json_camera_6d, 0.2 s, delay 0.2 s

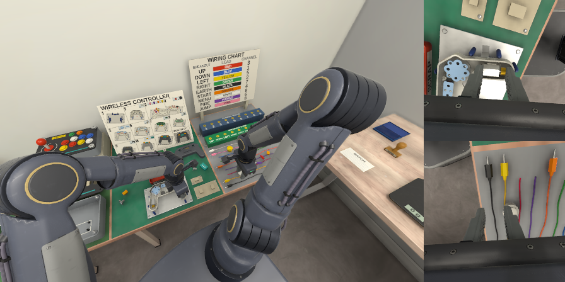R 133 148 731, 0 66 75, -37 -70 61, 28. L -137 223 702, 1 66 75, 54 63 -56, 33. Base. Camera 1528, 0 -66 -75
{"right": {"position": [0.133, 0.148, 0.731], "rotation": [-0.927, 0.278, -0.251, -0.375, -0.696, 0.613], "gripper": 0.028}, "left": {"position": [-0.137, 0.223, 0.702], "rotation": [0.841, -0.410, 0.353, 0.541, 0.628, -0.560], "gripper": 0.033}, "base": [0.000, 0.000, 0.000]}

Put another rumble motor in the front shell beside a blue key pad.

{"right": {"position": [0.133, 0.148, 0.731], "rotation": [-0.927, 0.278, -0.251, -0.375, -0.696, 0.613], "gripper": 0.028}, "left": {"position": [-0.137, 0.223, 0.702], "rotation": [0.841, -0.411, 0.352, 0.541, 0.627, -0.561], "gripper": 0.048}, "base": [0.000, 0.000, 0.000]}
